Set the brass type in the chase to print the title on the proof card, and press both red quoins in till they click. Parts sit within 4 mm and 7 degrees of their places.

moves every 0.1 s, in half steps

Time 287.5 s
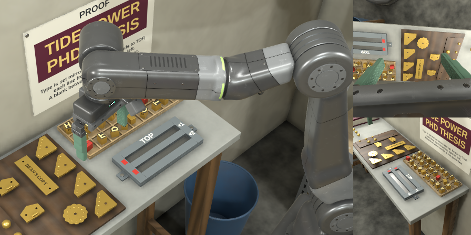C546 R481724444500600500441500419110e573657436

R502498501500500500460
R507502508500500500460
R516508519500502500460
R530516537500504500500
R543526557500506500460
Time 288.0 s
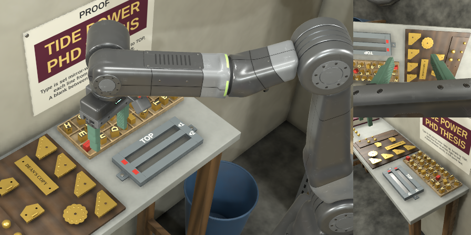C546 R485727450500600500439500421064e575656438

R554536575500508500460
R561540585500508500474
R566542589500508500500
R566542589500508500500
R564544588502508501500
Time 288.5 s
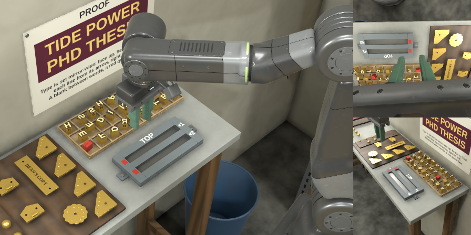C546 R501738472500600499434499425027e584654443

R563544589502508501500
R561540585501508498500
R557536577501508498500
R545530561500506500500
R530520540502504501500
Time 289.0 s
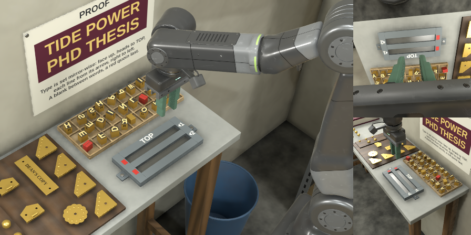C546 R515748492500600499429499430027e588653448

R516510522
R507502508
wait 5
R503498500
hold
hold
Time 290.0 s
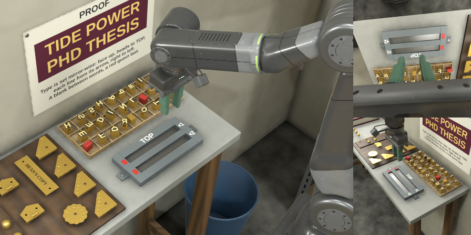C546 R516749494500600500428500430027e588653449

R500500500
R493500510
R482500521
R466502539500498500500
R452504554500494500500
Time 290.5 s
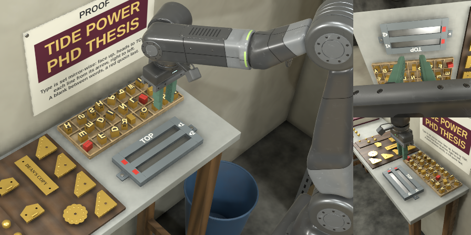C546 R511749500500600500429500429027e583654451

R441506569500494500500
R437506575500494500500
R434506578500494500500
R435504577500494500500
R440504570502496501500
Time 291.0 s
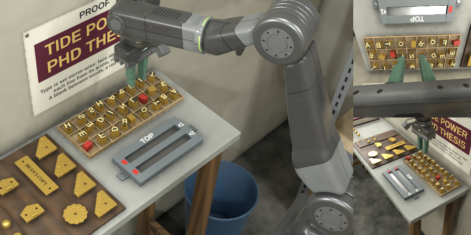C546 R493751520500600499433500425027e564664464

R447504561502496501500
R462502544502496501500
R476500529
R490498513
hold
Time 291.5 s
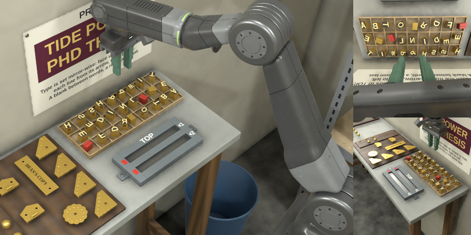C546 R485752529500600500435500424027e555671471

hold
R501498498
hold
R504504505500496500500
R510510513502492501500
R520522527502486504500
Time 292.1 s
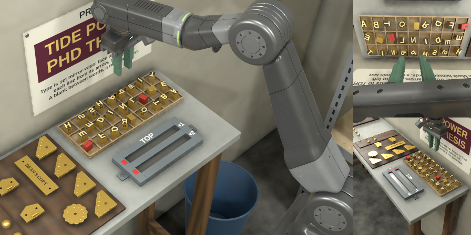C546 R486753530500600501437500422027e555671472

R532534544505476506500
R541548558507470508500
R545556566508464509500
R547560570507462510500
R547560570507462510500
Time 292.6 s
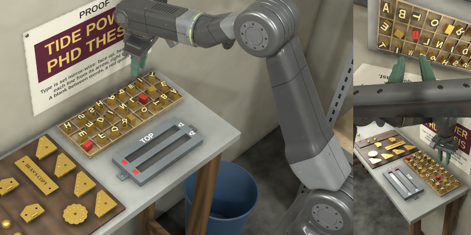C546 R496766546492600505461501408027e558672479

R544556568507464510500
R542552561506466512500
R534540548504472508500
R525528531504480505500
R512516517502490504500
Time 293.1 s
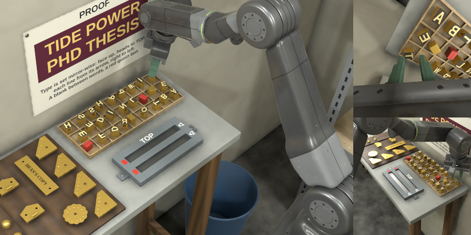C546 R506779560482598505488503401027e561676489

hold
hold
hold
hold
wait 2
R500498497500498500500
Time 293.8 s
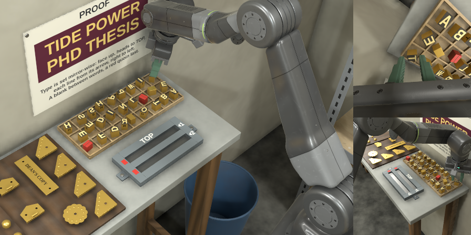C546 R506780561481598505489503401027e561676490

hold
R501498498
hold
R501500498
R501510498500502500500
R503522500
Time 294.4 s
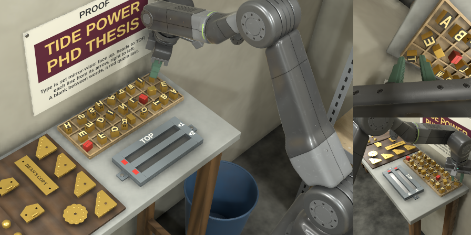C546 R506781561481598505489503401027e561677490

R503524500500502500500
R501518498
R500508497
hold
R501498498
hold
R501498498500500500473
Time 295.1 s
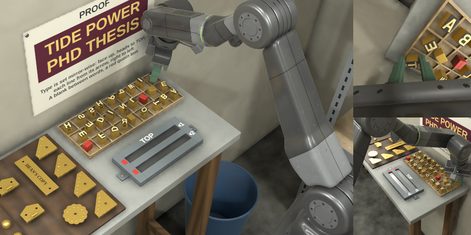C546 R506785561481598505489503401027e560678492

hold
hold
hold
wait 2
R501494498
R501476498
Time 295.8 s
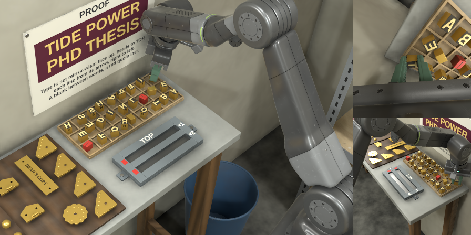C546 R506784561481598505489503401020e560678492

R501458498500502500500
R503458492500510500500
R506472482500522500500
R509480467500542500500
R513486452500560500500
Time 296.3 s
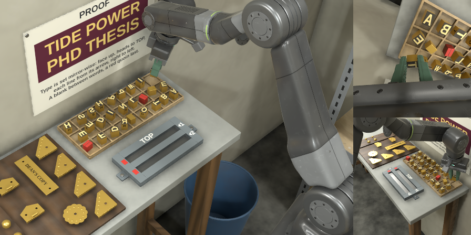C546 R508776557483598509466503406020e563673486

R517490443500572500500
R518496439500580500500
R519498437499584502500
R521500436499584502500
R522498434499584502500
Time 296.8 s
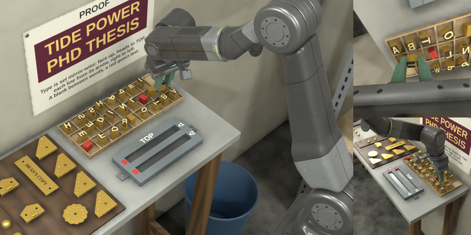C546 R513776540493598518411502454020e566666474

R522498434499586502500
R521498436499586502500
R521498436499584502500
R520500433499584502500
R520500433500584500500
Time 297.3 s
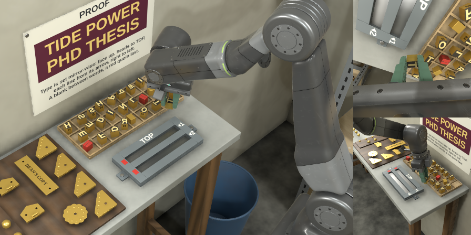C546 R518776523506598518404501529020e568662464

R519504437500578500500
R518508446500570500500
R513508460499552502500
R508506473499534502500
R505504486500516500500
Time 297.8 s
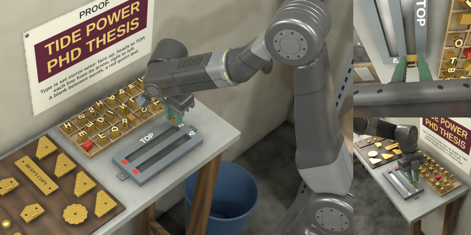C546 R521778512514598513429501571020e568661460

hold
hold
R503498500502500501500
hold
hold
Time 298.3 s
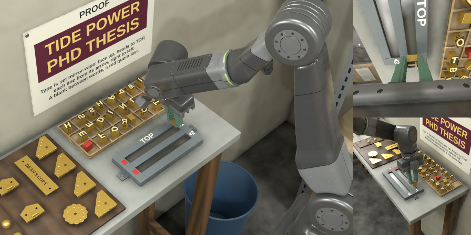C546 R521778512514598514430500571020e568661460

hold
hold
R502498501
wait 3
R501514498
R501526498
R501528498
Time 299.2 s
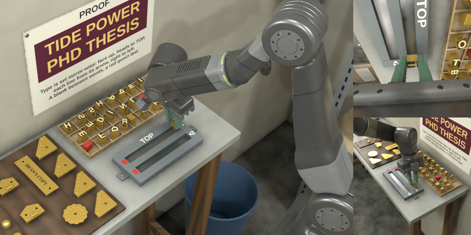C546 R521781512514598514430500571020e567662461

R503522500
R506516502
R506508505
hold
hold
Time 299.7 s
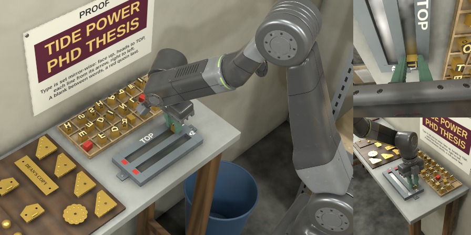C546 R521785512514598513430500571020e565663462

R503498500
hold
R503498500500500500500
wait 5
R503498500500500500510
R503498500500500500508
hold
hold
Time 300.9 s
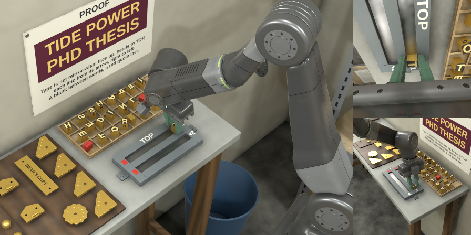C546 R521784512513598513430500571030e565663462

R503496500
R503482500
R499470502
R486474505499498502500
R467484508498494503500
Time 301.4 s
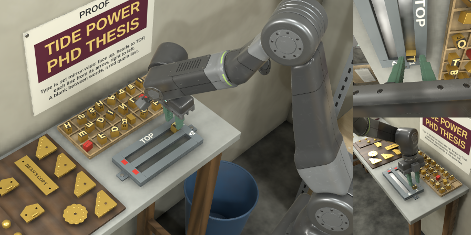C546 R520780513513598513430500571028e567662461

R433488513494490505500
R407490518491486508500
R387494521490482510500
R382498522487480510500
R387504521488482509500
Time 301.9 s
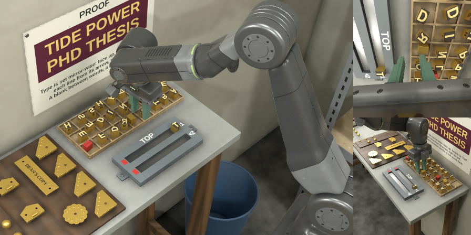C546 R495778518505600506420501561028e554670467

R402508517491484508500
R429508512492488507500
R457504508494492505500
R482502504
hold
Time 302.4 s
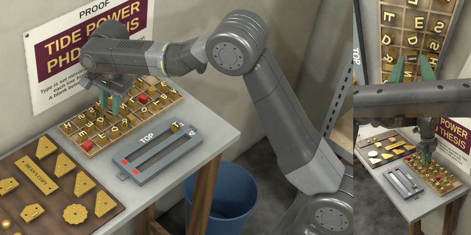C546 R478780521500600499415501553028e544679471

hold
hold
R500510500
R500522500
R501524498500502500500
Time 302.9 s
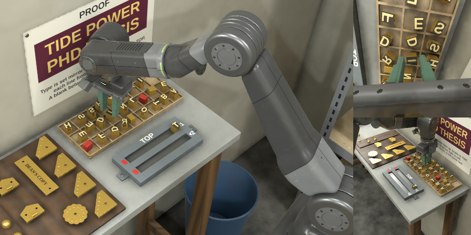C546 R478783521500600500415500553028e543680472

R503516500
R503508500
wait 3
R501498498500500500472
hold
hold
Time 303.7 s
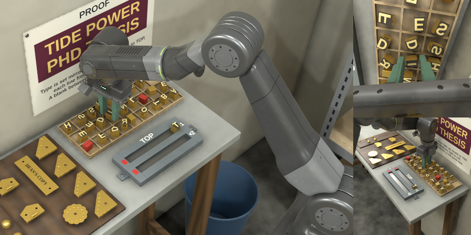C546 R478785521500600500416500553028e543681472

hold
hold
hold
R503486500
R503464500
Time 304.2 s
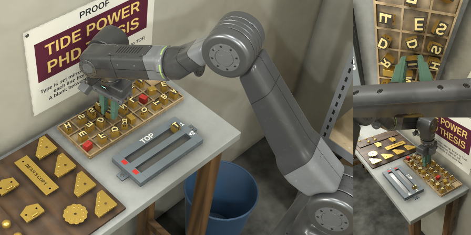C546 R478784521500600500416500553020e543680472

R510456497
R523464492502504501500
R547478487500508500500
R573484479500512500500
R596488472500516500500
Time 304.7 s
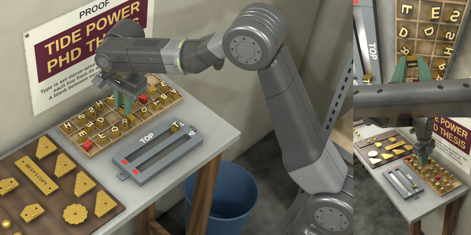C546 R490777517500600500419500559020e552672469

R611492468500518500500
R613500469500518500500
R604506470500516497500
R584508475500514497500
R558508483500510500500
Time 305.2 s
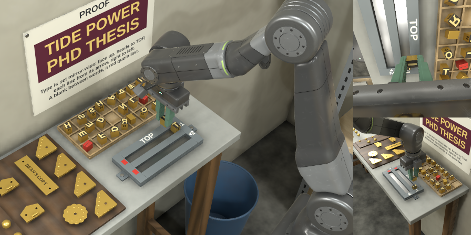C546 R516778510500600500429500570020e569661462

R534506491500506500500
R515502496
R504500498
hold
hold
R501512498
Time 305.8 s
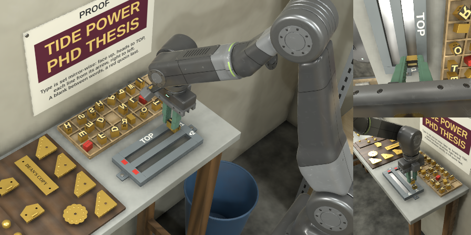C546 R518778509500600500430500572020e571660462

R501526498
R500530500
R502522501
R505514504
R508508503
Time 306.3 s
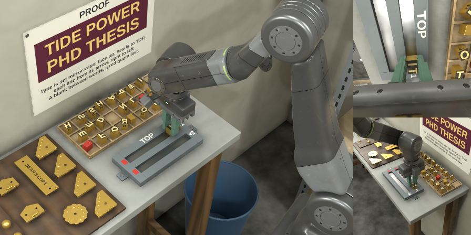C546 R519785510500600500430500572020e568662464

hold
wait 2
R503498502500500500510
R503498502500500500504
hold
hold
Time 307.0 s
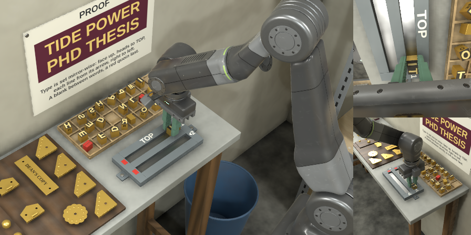C546 R519785510500600499430500572020e568662464

hold
hold
R501490498
R501474498
R494468498500502500500
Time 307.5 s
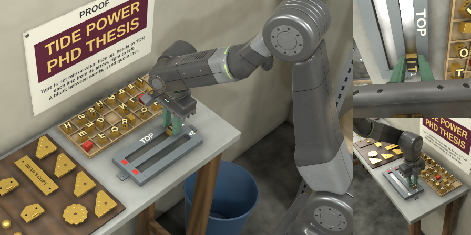C546 R519783510500600500430500572024e569661463

R482476497500506500500
R460484493500512500500
R436486492500522500500
R416490492500528500500
R403496490500532500500
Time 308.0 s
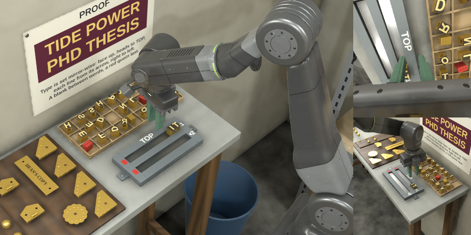C546 R506778509500600500442500581024e563664463

R401502489500532500500
R407506491500532500500
R426508492502526501500
R452506494502516501500
R474502495500508503500
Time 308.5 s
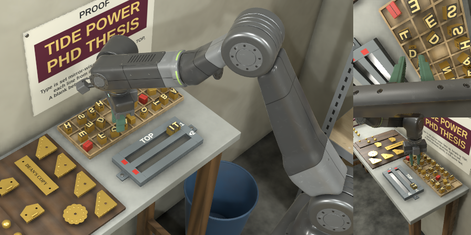C546 R484780507501600500463500593024e550672463

R490500500499504502500
hold
hold
hold
R503510500
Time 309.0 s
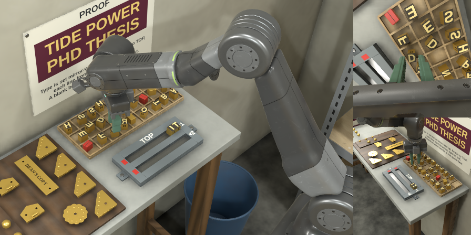C546 R482780507500600500465500594024e549673464

R503522500500498500500
R503524500
R503518500
hold
hold
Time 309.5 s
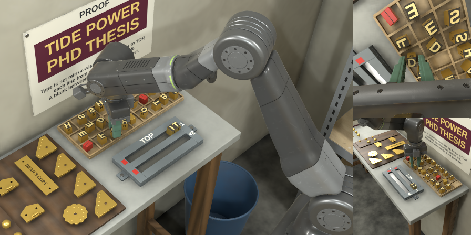C546 R483785507500600500464500593024e547675464

hold
R501498498502500501476
hold
hold
R502500501
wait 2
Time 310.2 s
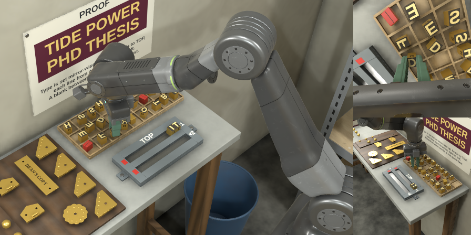C546 R482785506500600500464500593015e547674464

R502488501
R503466500
R506454499500494500500
R511462498500484500500
R518478499500466500500
